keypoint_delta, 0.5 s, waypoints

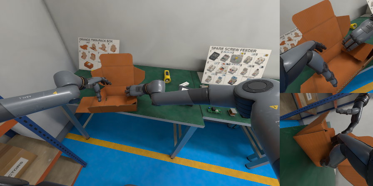R -43 496 517, -18 78 60, -98 -17 -8, 49, tips 17 17 124, 27 85 125, 6 81 125, -15 77 121. L -214 419 467, 28 95 12, -21 18 -96, 96, tips 17 19 119, 30 -110 121, 6 -112 122, -18 -111 119. Base. Head 9 43. Camera 1353, 0 68 73, 100 0 0

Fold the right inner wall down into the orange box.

R501506501488498499517505501t500502500i500495500m500500500r500500500 L555501510385497523470523474t500490504i498514503m500518503r502517502 B500500500 E501500
